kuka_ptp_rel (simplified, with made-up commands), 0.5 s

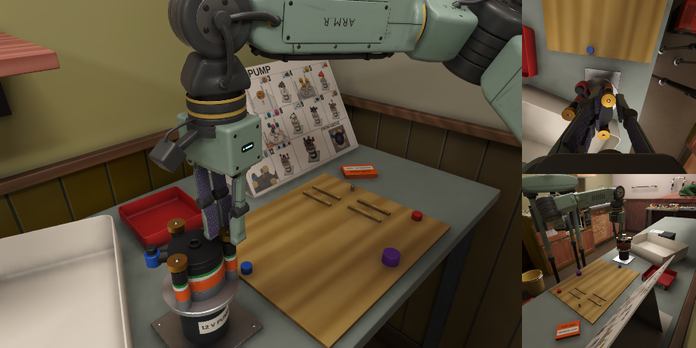R joints 23 111 -76 111 -66 95 -26, 567 260 962, 0 -1 -100, -88 -48 0, 21. Torso joints 610. Base. Camera 200 349 1237, 83 -31 -47, -36 -93 -2

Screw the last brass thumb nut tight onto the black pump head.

PTP_REL {A1 0.01, A2 -0.03, A3 0.00, A4 0.00, A5 0.13, A6 -0.22, A7 62.60}
GRIP(13.0)
